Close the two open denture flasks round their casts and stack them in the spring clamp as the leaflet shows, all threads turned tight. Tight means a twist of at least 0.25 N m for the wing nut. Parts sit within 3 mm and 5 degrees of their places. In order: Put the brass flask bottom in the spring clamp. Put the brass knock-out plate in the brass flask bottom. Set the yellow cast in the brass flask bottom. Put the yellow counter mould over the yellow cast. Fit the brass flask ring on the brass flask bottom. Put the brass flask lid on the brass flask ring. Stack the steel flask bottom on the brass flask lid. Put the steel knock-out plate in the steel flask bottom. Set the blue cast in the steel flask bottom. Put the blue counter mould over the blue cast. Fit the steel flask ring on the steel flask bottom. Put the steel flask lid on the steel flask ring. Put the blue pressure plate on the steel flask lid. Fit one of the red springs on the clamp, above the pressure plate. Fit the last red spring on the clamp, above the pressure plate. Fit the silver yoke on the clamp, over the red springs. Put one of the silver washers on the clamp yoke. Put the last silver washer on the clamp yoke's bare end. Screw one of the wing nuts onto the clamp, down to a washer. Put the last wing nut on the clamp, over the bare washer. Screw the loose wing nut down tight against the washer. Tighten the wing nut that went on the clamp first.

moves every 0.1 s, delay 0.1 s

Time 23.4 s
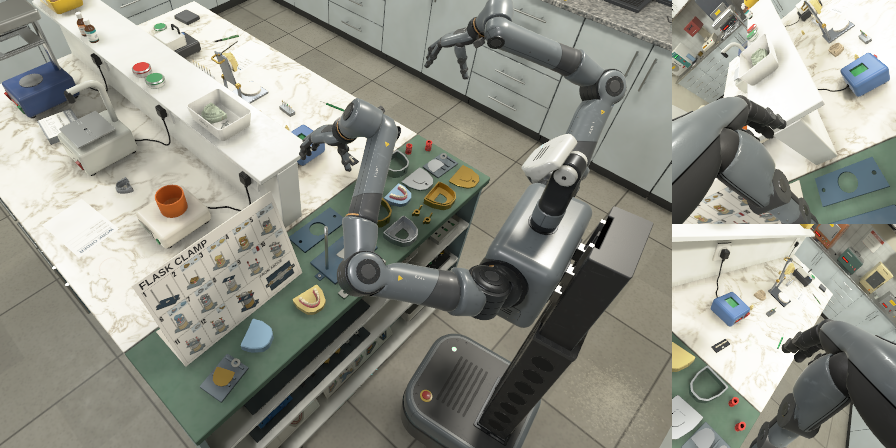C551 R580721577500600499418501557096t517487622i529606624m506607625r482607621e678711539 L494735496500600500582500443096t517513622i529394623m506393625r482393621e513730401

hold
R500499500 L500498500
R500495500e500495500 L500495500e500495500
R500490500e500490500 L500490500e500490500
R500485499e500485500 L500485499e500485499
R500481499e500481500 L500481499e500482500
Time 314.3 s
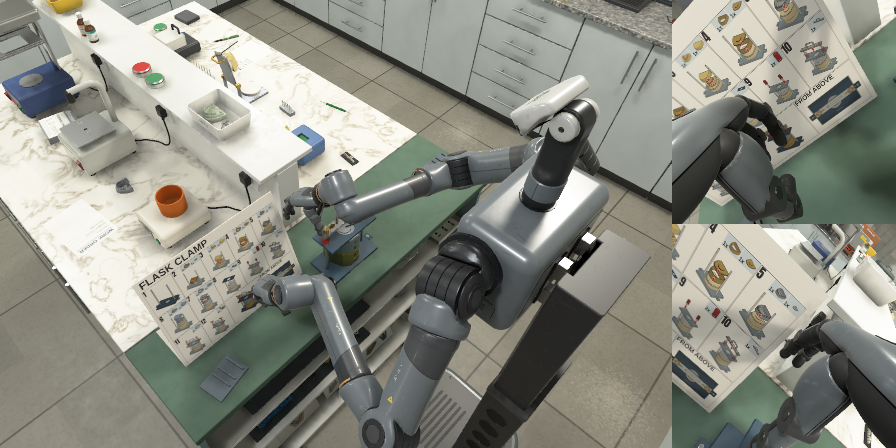C551 R476770470500600502418499557090t519491622i528597625m506597625r487540566e580738489 L459790418499600501571501430019t517479608i526429609m506456575r487460567e524745324

R508501521t500507501
R515501517t498506501
R520501509t497505501
R522500502t495502501
R520500493t495499500
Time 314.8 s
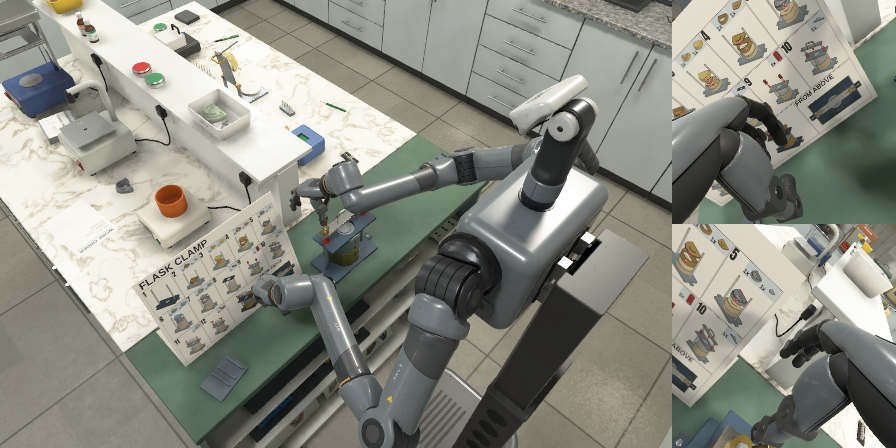C551 R483771476499600502418499558079t519501624i528597625m506597625r487540566e588741493 L459790418499600501571501430019t517479608i526429609m506456575r487460567e524745324

R516501486t496497500
R508501481t497495499
R500500478t499494499
R491499479t500494499
R485500484t502494499e484494492
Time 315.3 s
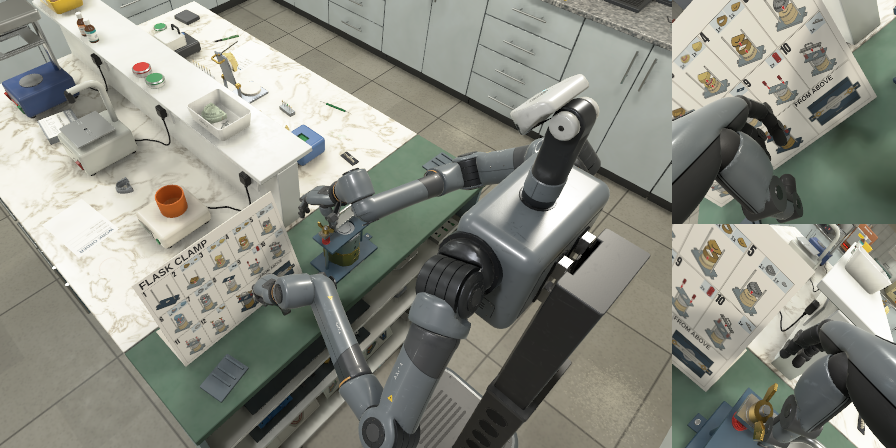C551 R486771468500600501418499558083t513498624i528597625m506597625r487540566e587743490 L460790418499600500571501430019t517479608i526429609m506456575r487460567e524745324

R480500491t503496499
R479500499t504498499
R481500508t505501500
R485500516t504503501
R493500520t503504501
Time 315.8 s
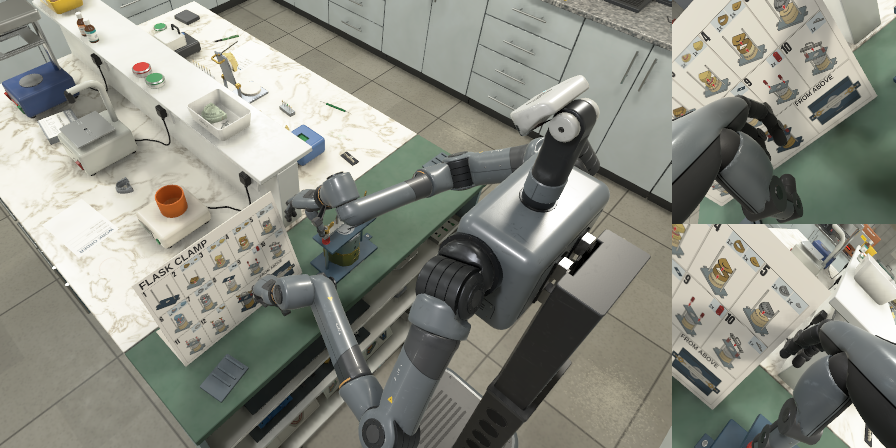C551 R476771468500600502418499557089t518492622i528597625m506597625r487540566e580739488 L459790418499600501571501430019t517479608i526429609m506456575r487460567e524745324

R501500522t501505501
R510500520t499506501
R516501515t498506501
R521501508t496504501
R522501500t495502501
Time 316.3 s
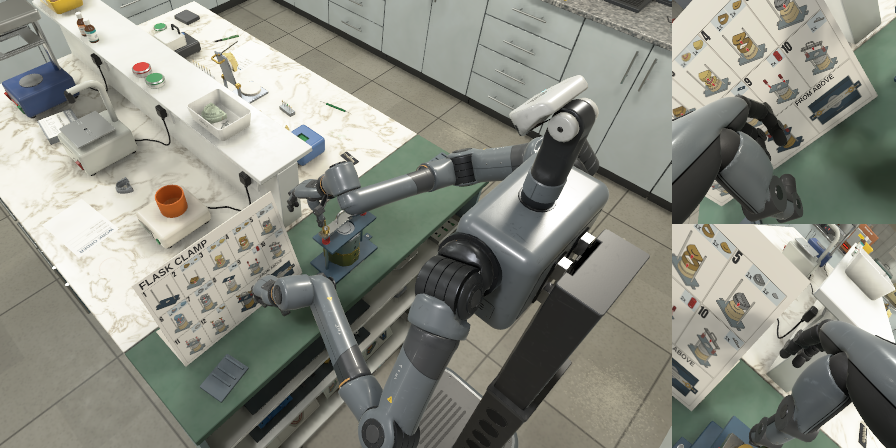C551 R481771476499600501418499558081t520500624i528597625m506597625r487540566e586740492 L459790418499600501571501430019t517479608i526429609m506456575r487460567e524745324

R519501491t495499500e512505505
R515501484t496497499
R507501480t497495499
R499501479t499494499
R490500480t501494499
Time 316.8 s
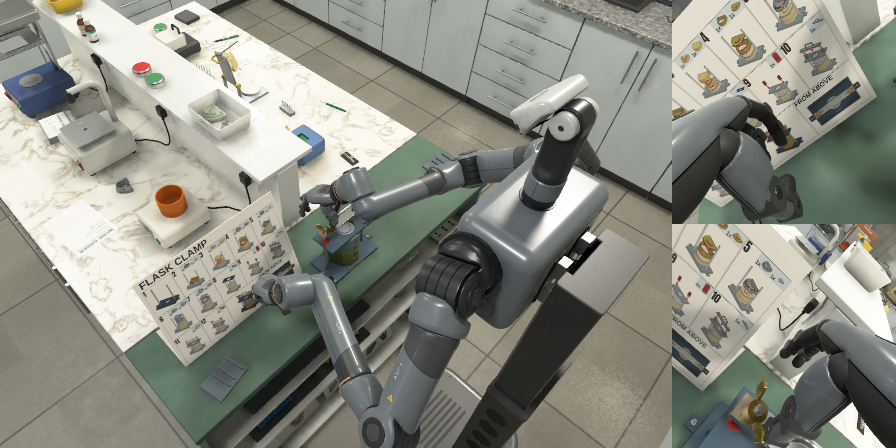C551 R487772469500600501418499558082t513499624i528597625m506597625r487540566e589743492 L459790418499600500571501430019t517479608i526429609m506456575r487460567e524745324

R486500484
R492499490t504497499
R499498495t505499500
Rt506501501
R499499500500503500500t505502501
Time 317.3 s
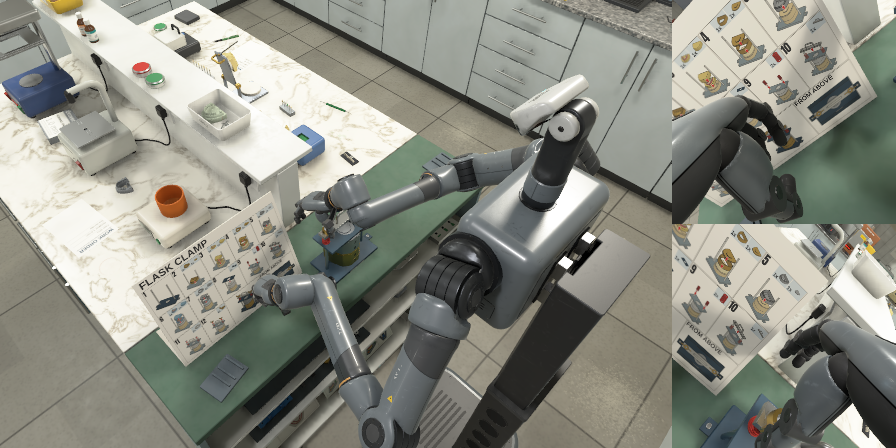C551 R484771465500600502418499557088t515493623i528597625m506597625r487540566e586742489 L459790418499600500571501430019t517479608i526429609m506456575r487460567e524745324

R492499504500511500500t505503501
R486499509500520501500
R486499514500525501500t504505501
R491499518500526500500t504508502
R497499522500526500500t504509502
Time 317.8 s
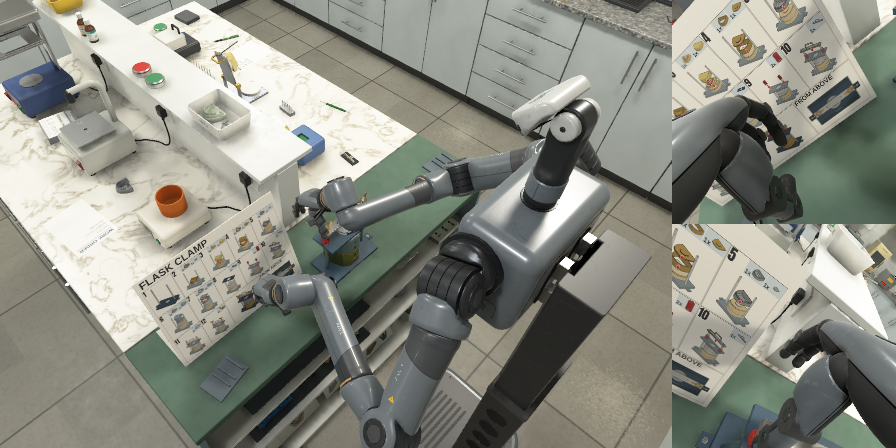C551 R481771470500600501441499581090t516490622i528597625m506597625r487540566e579741483 L460790418499600501571501430019t517479608i526429609m506456575r487460567e524745324

R502499524500527500500t504510502e489494492
R506500524500528500500t503513503
R509499523501527500500t502514503e493494497
R512499522501526500500t501516503e494493501
R512500521500524500500t500520504e495493503 L499501504
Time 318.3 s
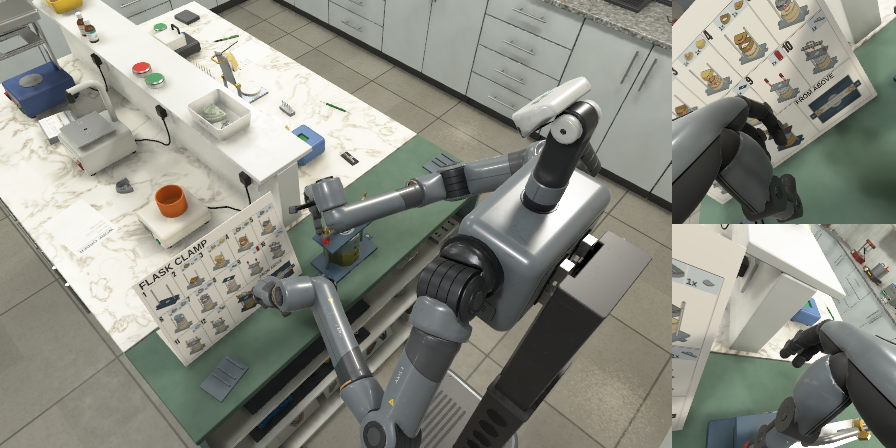C551 R485771476499600502483498599094t520487622i528597625m506597625r487540566e575739479 L459790417499600501571501430019t517479608i526429609m506456575r487460567e525745323

R508500518499515499500t498522504e497495503 L500500505
R504500516500506499500t498524504e499497503 L501500506
Rt497526504
Rt497528504
R502500511t497530503
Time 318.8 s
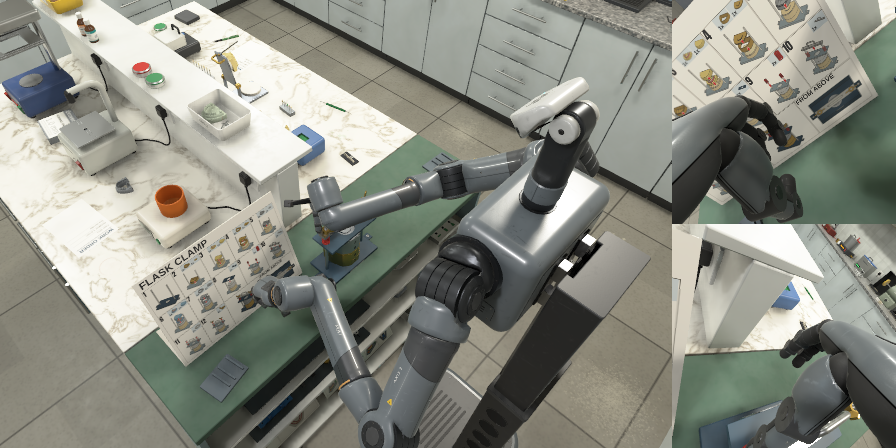C551 R486771478500600502495498600093t520487622i528597625m506597625r487540566e574738479 L459790417499600501571501430019t517479608i526429609m506456575r487460567e524745324

R499499504t496531503e497494503
R497499497t496531502e493490502
R497499495499501500500t497527502e493491500 L501500503
R497497494e494492500 L500500501
R497492497t500518501e494489505
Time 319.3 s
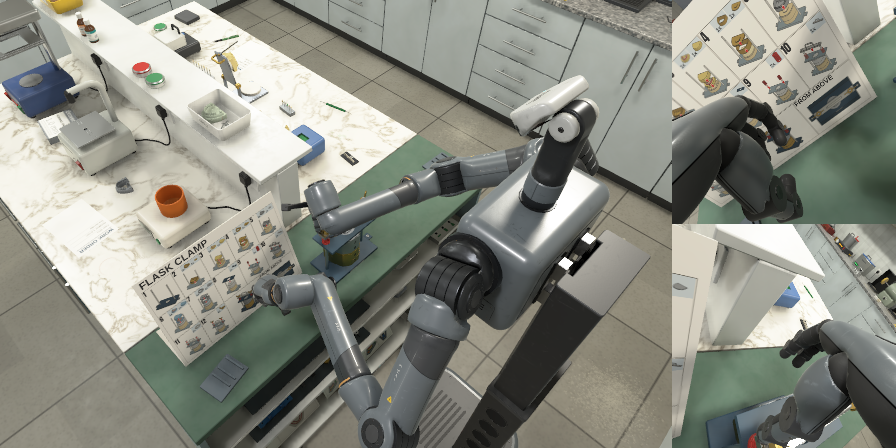C551 R485771473500600502497499600076t515505625i528597625m506597625r487540566e571735479 L459790418499600501571501430019t517479608i526429609m506456575r487460567e524745324

R498485500t501513500e495485510
R501476504t501507500e494471523 L501499500
R505472507500498500500t501503500e497461534
R509480508500491500500t501495500e504466536
R510491507499485500500t501485499e513478533
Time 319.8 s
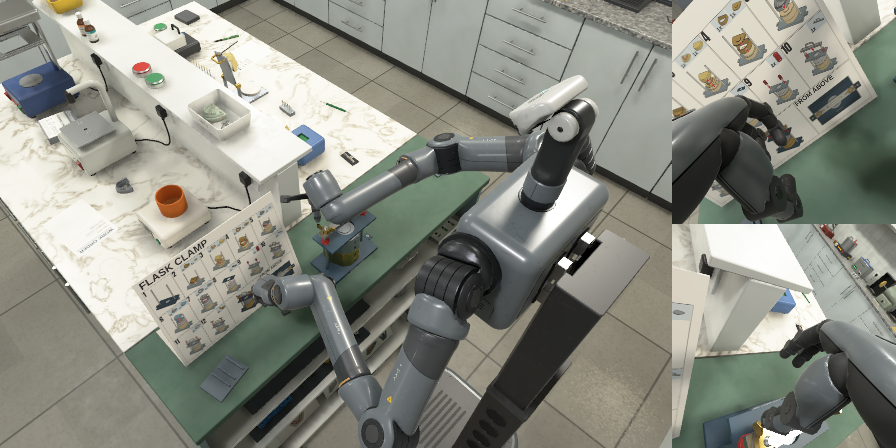C551 R487761475500600502492498600068t516513625i528597625m506597625r487540566e570721491 L459790418499600501571501430019t517479608i526429609m506456575r487460567e524745324

R512497508499482500500t501484499e519485532 L500500499
R514498509500481500500e523491530
R515499510500481500500t500494499e526495528
R516500511499481500500 L500500501
R517500512499482500500 L501500502
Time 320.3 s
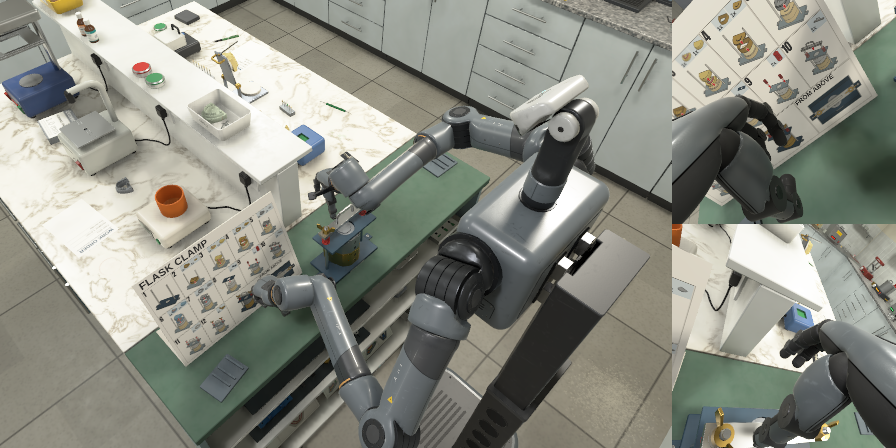C551 R494761479499600501458498591084t517497624i528597625m506597625r487540566e582716507 L459790418499600501571501430019t517479608i526429609m506456575r487460567e524745323

R516499512500482499500
R515499511500481499500
R515499510500481500500
R515500510500482500500e531492517
R515500510500482500500e530490515 L500499500
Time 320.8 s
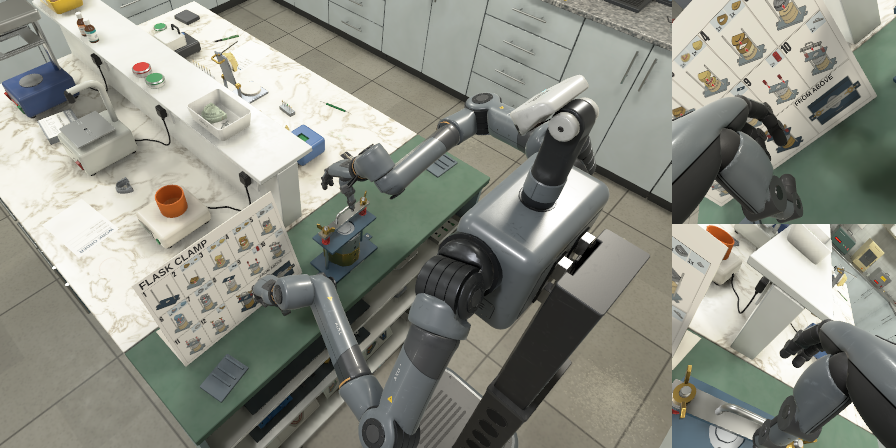C551 R503760485500600501429499571084t517496624i528597625m506597625r487540566e598713517 L459790418499600501571501430019t517479608i526429609m506456575r487460567e524745324

R513500509500481500500
R511502508500482500500
R511509508499486500500
R511518508499491500500
R507524505500496500500
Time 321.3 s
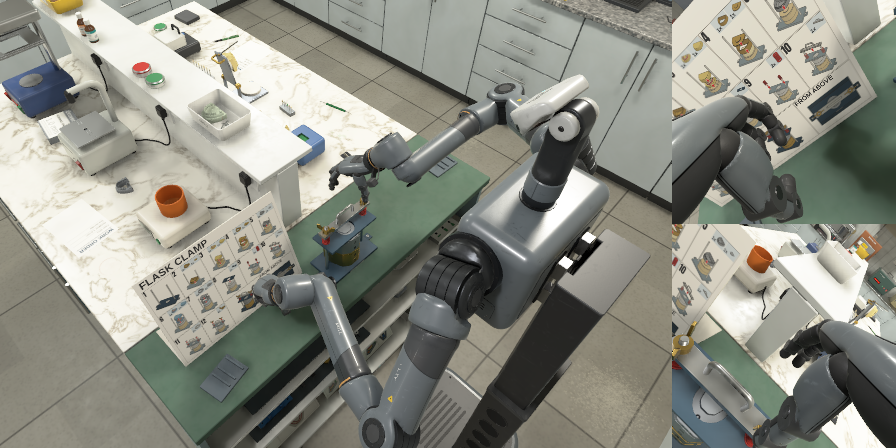C551 R509764490500600501412499548084t517496624i528597625m506597625r487540566e612711522 L459790418499600501571501430019t517479608i526429609m506456575r487460567e524745324

R502524502
R497516501
R494506502500502500500
R491501505500511500500e487501497
R490499510500519500500
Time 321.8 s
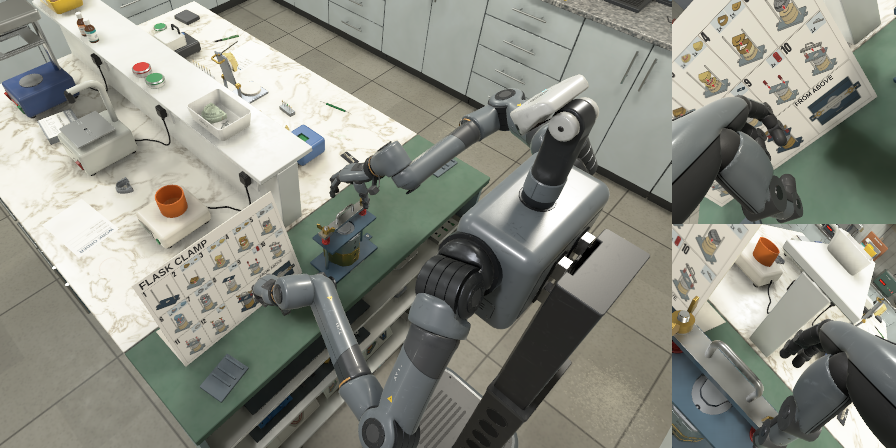C551 R508771491500600501415500553085t517496623i528597625m506597625r487540566e610715520 L459790418499600500571501430019t517479608i526429609m506456575r487460567e524745324

R492499512500523500500
R495499514500524501500
R496498515500524501500t503509502
R497499517500524500500t503511503
R499499518500525500500t504513503
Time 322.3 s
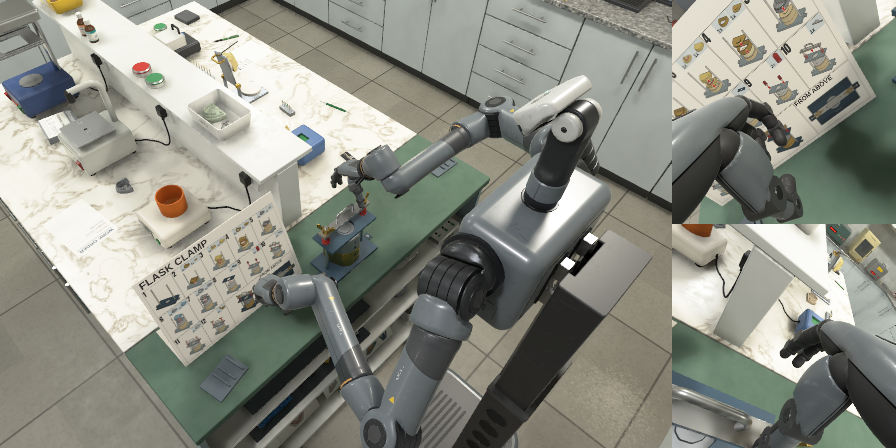C551 R507771497499600500444499583093t515488622i528597625m506597625r487540566e604719517 L460790418499600501571501430019t517479608i526429609m506456575r487460567e524745324

R502499518500525500500t504515503e488502495
R504499519500525499500t504518504
R506499519501525499500t504520504
R508499520500525500500t504521504
R508499519500523500500t504523504
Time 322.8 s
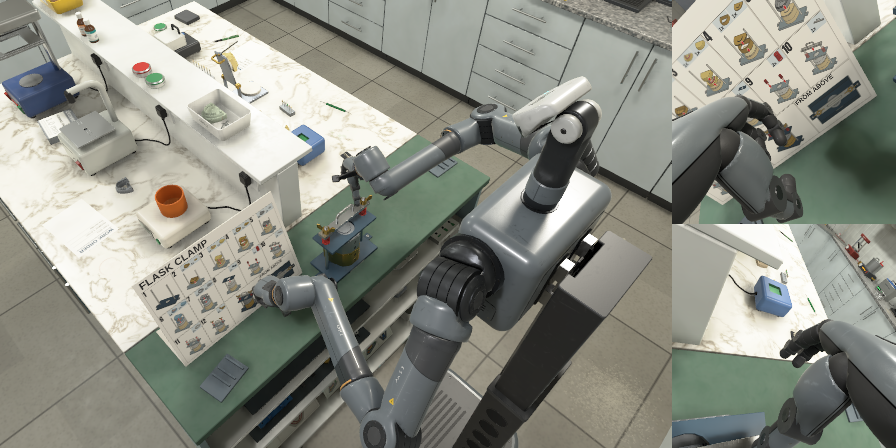C551 R510771502500600501484499599093t516487621i528597625m506597625r487540566e599723514 L460790417499600501571501430019t517479608i526429609m506456575r487460567e524745323

R506499517500515499500t504525504 L499501504
Rt504527503
Rt504528503
Rt504529503
R500499514t503527502
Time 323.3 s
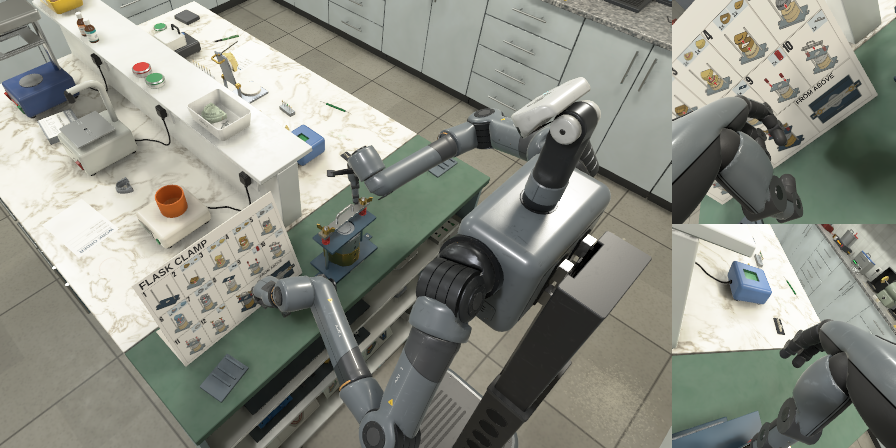C551 R512771503500600501495499600088t518493623i528597625m506597625r487540566e598724513 L459790417499600501571501430019t517479608i526429609m506456575r487460567e524745324

R500499510t503527502
R500499503
R500499496t502527502
R499499493
R499496493
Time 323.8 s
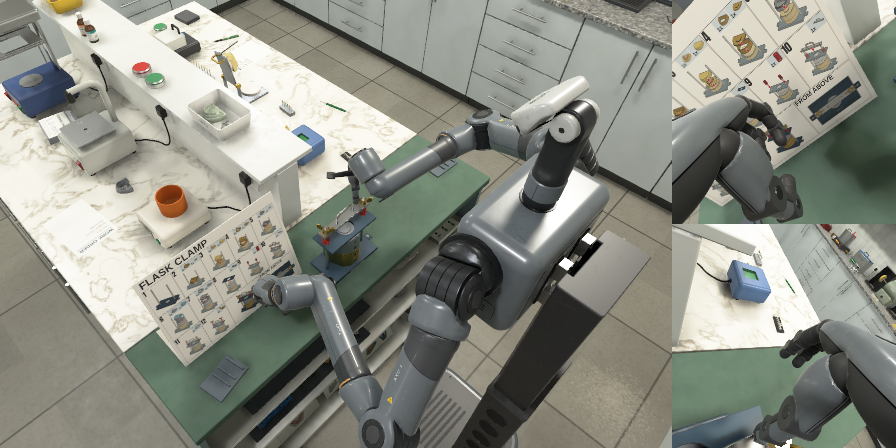C551 R512771500500600501496499600076t518505625i528597625m506597625r487540566e597725511 L459790418499600501571501430019t517479608i526429609m506456575r487460567e524745324

R499491496t502514500
R499483500t501509500e497489504 L500500500
R500475501t500504500e496482507
R504473504500499500500t499500500e502484508
R511477506500495500500t498487499e512489510
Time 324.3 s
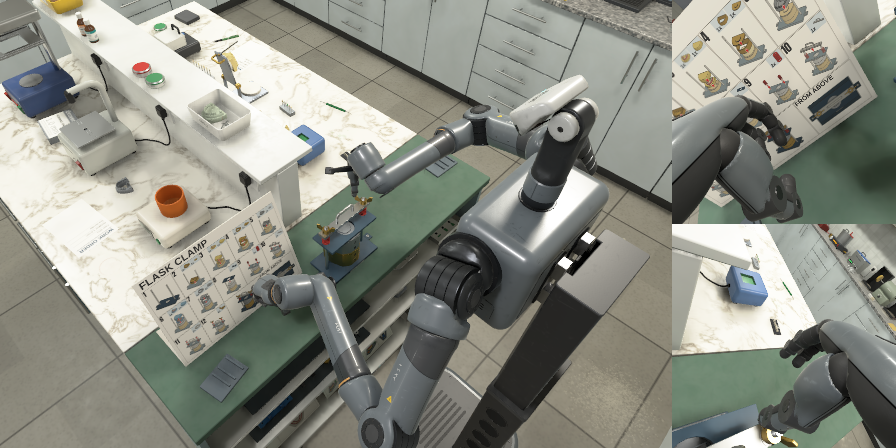C551 R512762499500600501496499600066t519515625i528597625m506597625r487540566e595720513 L459790418499600501571501430019t517479608i526429609m506456575r487460567e524745324

R518484509500491500500t498484499e524491514
R523492512500487500500t498486499e534492516
R526497514500484500500t499492499e542491516
R528499515500483500500t500496499e546489514
R530500515500483500500e550488511
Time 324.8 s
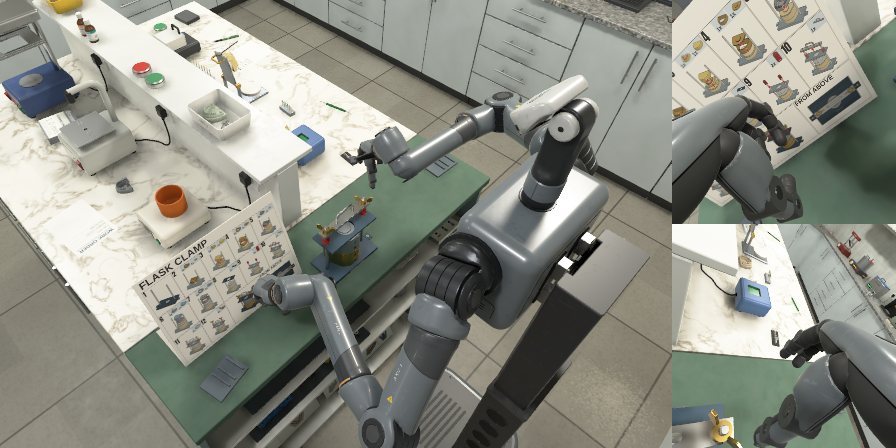C551 R524757505500600501472499596083t517498624i528597625m506597625r487540566e614715521 L459790418499600501571501430019t517479608i526429609m506456575r487460567e524745324

R530500515500483500500e551486507
R529500515500483500500e551484503
R529500515500483500500e553479500
R530500516500484500500
R530500516500484500500
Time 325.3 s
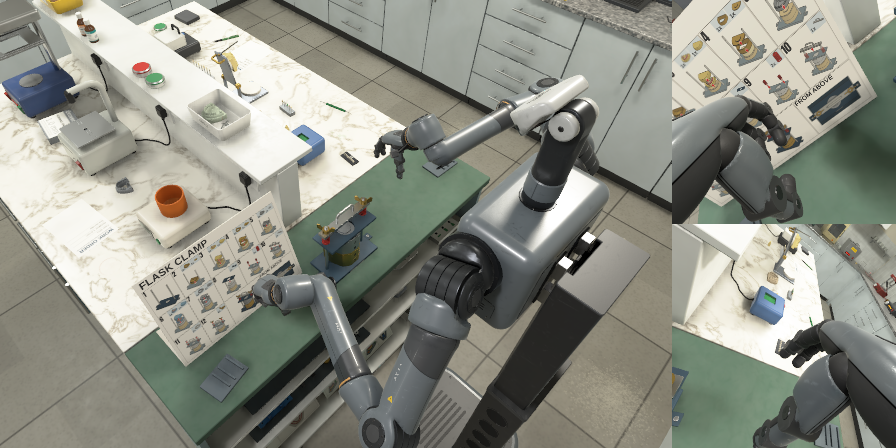C551 R540758514499600501444499583084t517497623i528597625m506597625r487540566e642705522 L459790418499600501571501430019t517479608i526429609m506456575r487460567e524745324

R528500515500484500500
R524500512500486500500
R517500509500490500500
R508500504
hold
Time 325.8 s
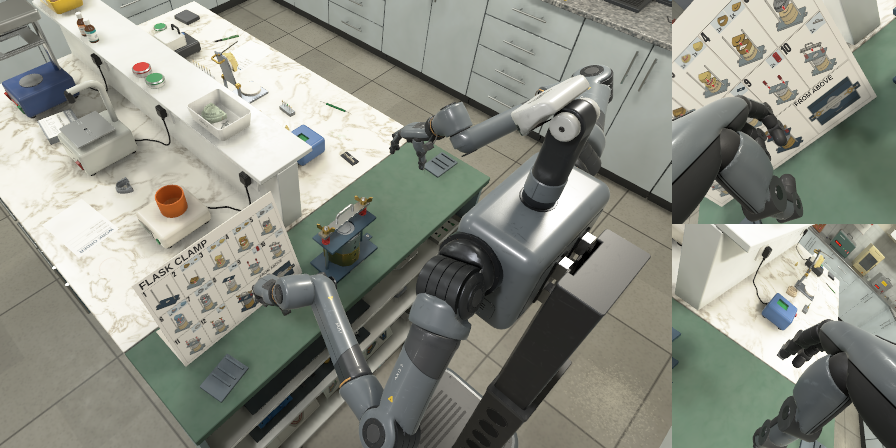C551 R551758519499600501427499569084t517497623i528597625m506597625r487540566e659694517 L460790418499600501571501430019t517479608i526429609m506456575r487460567e524745324

R499500500499500499500
hold
R500500501500500500500
hold
hold
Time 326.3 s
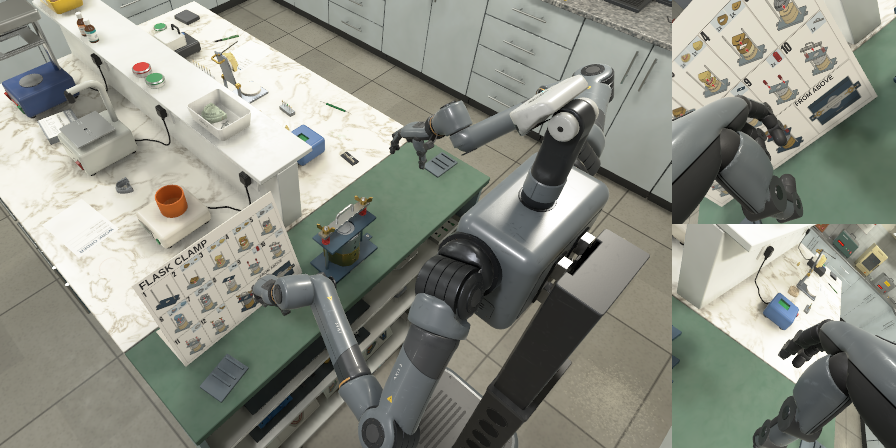C551 R551758519499600500427499569084t517497623i528597625m506597625r487540566e658694517 L459790418499600500571501430019t517479608i526429609m506456575r487460567e524745324

hold
hold
hold
hold
hold
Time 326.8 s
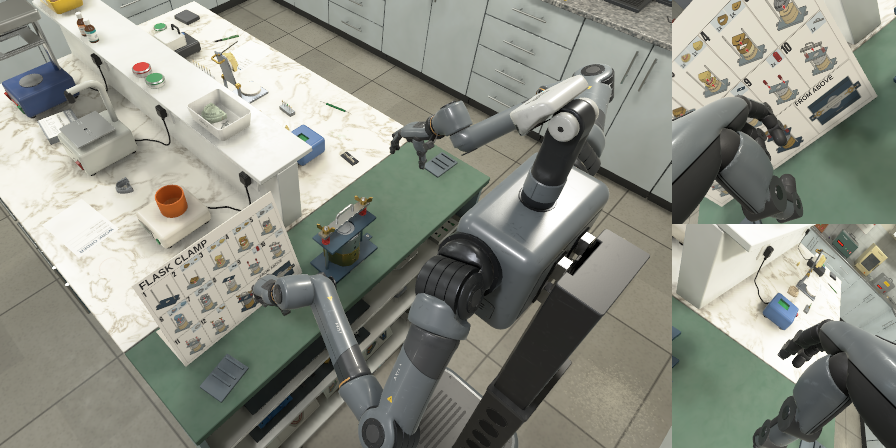C551 R551758519499600500427500569084t517497623i528597625m506597625r487540566e659694517 L459790418499600500571501430019t517479608i526429609m506456575r487460567e524745324

hold
hold
hold
hold
hold
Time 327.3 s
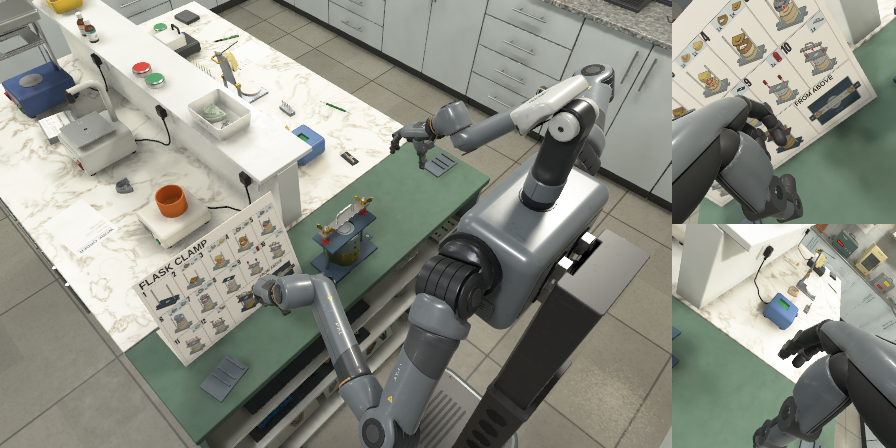C551 R551758519499600500427499569084t517497623i528597625m506597625r487540566e659694517 L459790418499600500571501430019t517479608i526429609m506456575r487460567e524745324

done
